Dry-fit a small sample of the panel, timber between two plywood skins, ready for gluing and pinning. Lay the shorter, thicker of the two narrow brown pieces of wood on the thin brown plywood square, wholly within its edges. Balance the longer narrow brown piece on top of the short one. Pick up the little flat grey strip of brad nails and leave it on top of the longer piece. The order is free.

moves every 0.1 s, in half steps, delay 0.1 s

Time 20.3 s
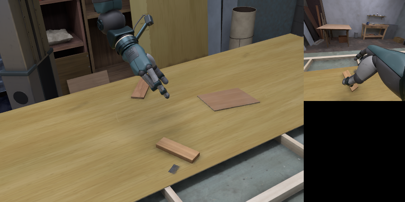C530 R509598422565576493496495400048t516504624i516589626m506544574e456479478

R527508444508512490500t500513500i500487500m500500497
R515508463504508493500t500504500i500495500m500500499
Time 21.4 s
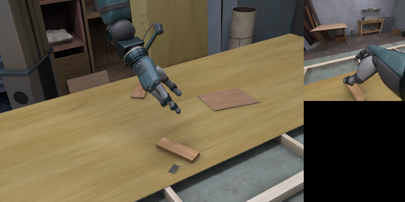C530 R514603413568573493489500401045t516506625i515588626m506544574e456487477

R500550500e500550500
R500554500e500554500
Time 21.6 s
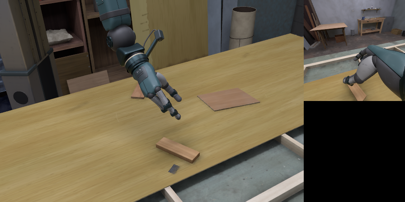C530 R514608413568573493489500401045t516506625i515588626m506544574e456493477

R500550500e500550500
R499546502e500546500
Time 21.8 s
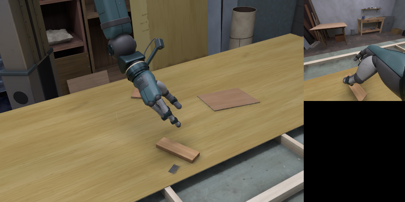C530 R514613413568573493489500401045t516506625i515588626m506544574e456498477

R499542502e500542500
R500540500e500542500
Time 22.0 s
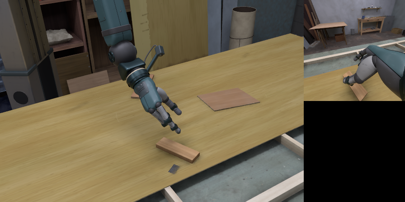C530 R514619413568573493489500401045t516506625i515588626m506544574e456503477

R500542500e500544500
R498546499e500546500
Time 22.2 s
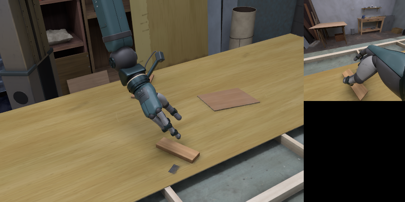C530 R514622413568573493489500401045t516506625i515588626m506544574e456507477

R500546500e500546500
R500544500e500546500
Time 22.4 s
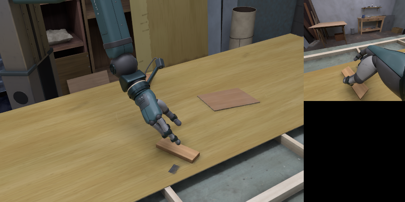C530 R514627413568573493489500401045t516506625i515588626m506544574e456512477

R500538500e500540500
R500526500e499526502
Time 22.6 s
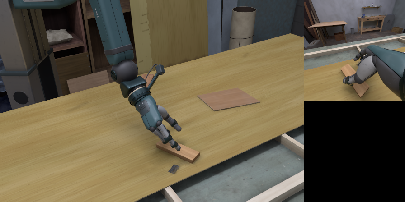C530 R514631413568573493489500401045t516506625i515588626m506544574e456516477

R500512500
hold
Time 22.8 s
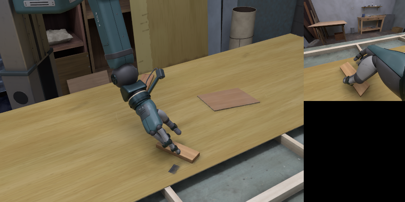C530 R514633413568573493489500401045t516506625i515588626m506544574e456518477

hold
hold
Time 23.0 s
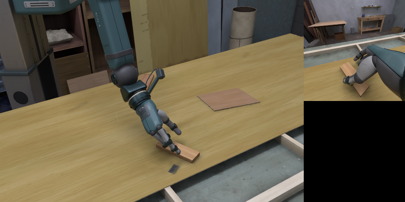C530 R514633413568573493489500401045t516506625i515588626m506544574e456518477

hold
R499512504
R497522508
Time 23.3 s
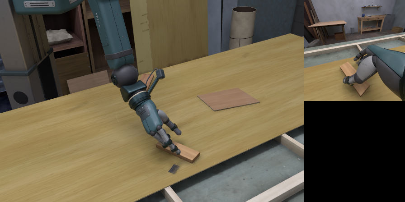C530 R514633413568573493489500401045t516506625i515588626m506544574e456518477

R497530508
R498532506498500499500
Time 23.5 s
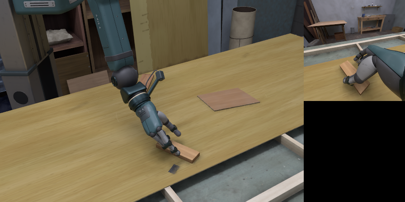C530 R513637414568573493489500401045t516506625i515588626m506544574e456521477

R499528504
R499524502
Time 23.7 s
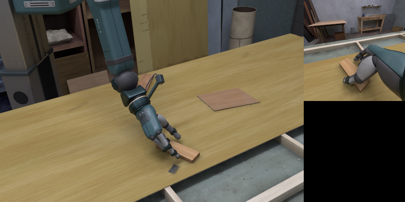C530 R513639414568572493489500401045t516506625i515588626m506544574e456524477

hold
hold
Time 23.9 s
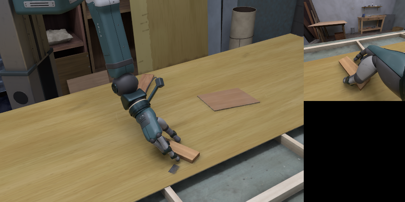C530 R513641414569572492489499401046t517505625i516588626m506544574e456525477

Rt498500500i499500500
Rt497500500
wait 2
R498504499t498504500i499496500m500500499
Rt499509500i500491500m500500497
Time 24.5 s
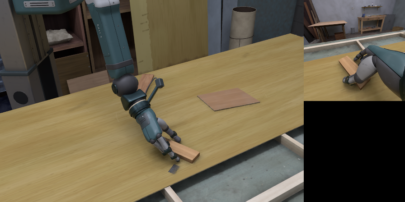C530 R513641414569572492489499401045t517506625i515588626m506544574e456525477

R498504499t499513500i500487500
Rt499513499i500487499m500500497
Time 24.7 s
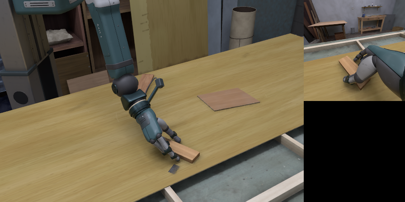C530 R513641414569572492489499401036t517512625i516582626m506544572e456525477

Rt499513498i501487498m500500497
Rt499513498i501487498m500500497
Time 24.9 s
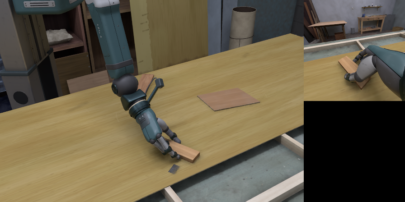C530 R513641414569572492489499401026t517519624i516575625m506544570e456525477

Rt499512498i501488498m500500497
R500500500t499512498m500500497
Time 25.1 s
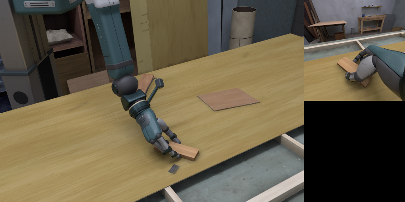C530 R513641414569572492489499401025t517519624i516574625m506544568e456525477

R500492500i500488498m500500497
R501480503t499512498m500500497
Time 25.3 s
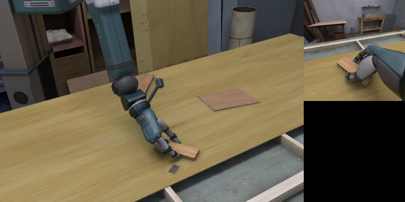C530 R513640414569572492489500401024t516520624i516574625m506544566e456525477

R506464508500498500500m500500497
R513452517500496500500
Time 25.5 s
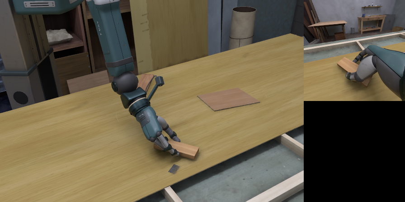C530 R514637415569572493490500401024t515520624i515574625m506544565e456521477

R529448539500492500500t502512498m500501498
R545454560500488500500
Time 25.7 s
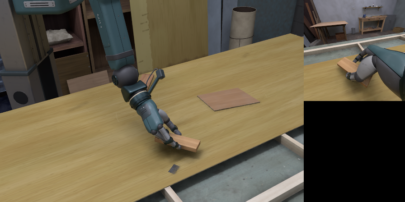C530 R516631418569572494492499400024t515520624i515574625m506544563e458515479

R557464574500484500500
R564474580500482500500
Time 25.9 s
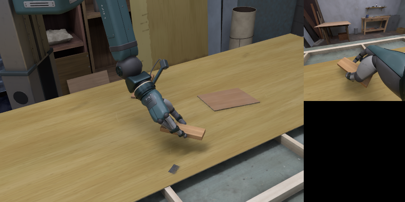C530 R522627426569572498498499400025t516520624i515574625m506545563e461511482

R564482585500482500500
R564488585502482501500
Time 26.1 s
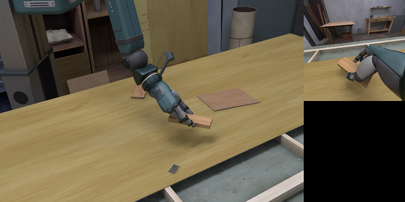C530 R528625434569572502504499400025t516520624i515574625m506545563e464509486

R566494587502482501500
R566496585500482500500
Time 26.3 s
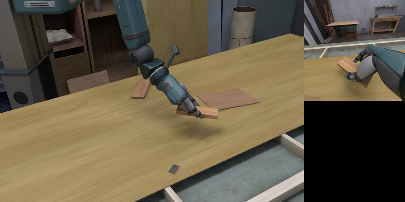C530 R535625443568573507511500401025t516520624i515574625m506545563e468507490

R566500585500480500500
R566504585500480500500
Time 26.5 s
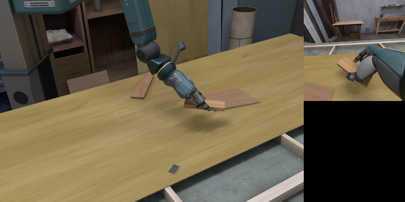C530 R541625452568573512517500402025t516520624i515574625m506545563e472507494

R566508585500482500500
R566510585501482498500
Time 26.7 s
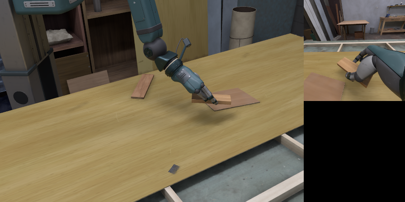C530 R548625461567573516524500403025t516520624i515574625m506545563e475508499

R564514587501482498500
R562518584500482500500
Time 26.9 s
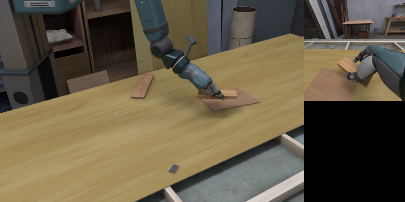C530 R554627470566572521530500405025t516520624i515574625m506545563e478510503

R554524573500484500500
R544526559500488500500
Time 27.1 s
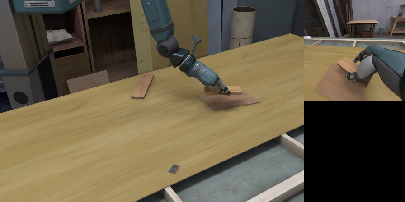C530 R560629478564573524536500407025t516520624i515574625m506545563e481513507

R529524539500492500500
R516520520
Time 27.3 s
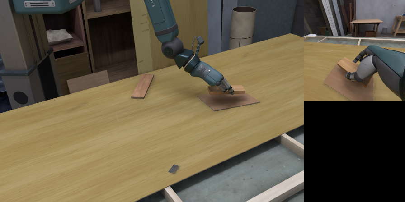C530 R564632482563573526539500408025t516520624i515574625m506545563e483516510

R506512508
R501504503
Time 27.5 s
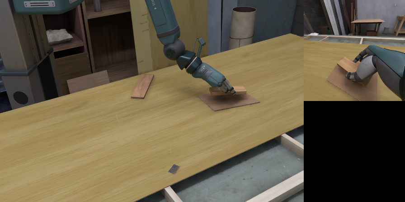C530 R564633483563573527539500408025t516520624i515574625m506545563e483518510

R500500500500500500500
hold
R500500500
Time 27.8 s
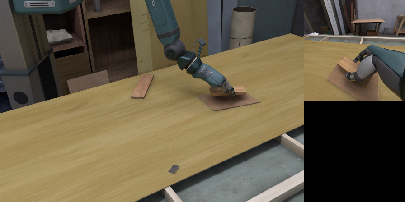C530 R564634483563573527539500408025t516520624i515574625m506545563e483518510

R498508499
R499516497
R499522497
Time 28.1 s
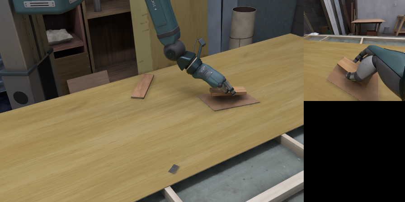C530 R564635483563573527539500408025t516520624i515574625m506545563e483520510

R501522498
R501520498
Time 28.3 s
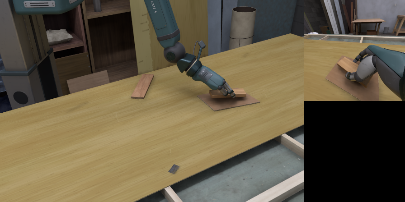C530 R564637483563573527539500408025t516520624i515574625m506545563e483522510

R499516497
R498508499
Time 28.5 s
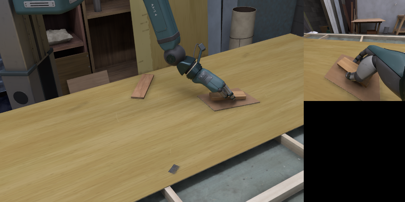C530 R564639483563573527539500408025t516520624i515574625m506545563e483524510

hold
hold
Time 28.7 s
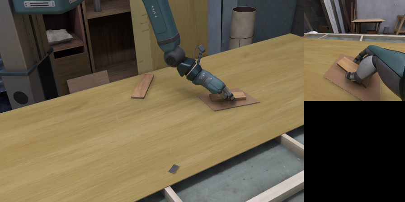C530 R564639483563573527539500408025t516520624i515574625m506545563e483524510

R500500500
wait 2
Rt501511499i501490499
Rt500502501i500500502m500500502
Rt500489502i500512502m500499505
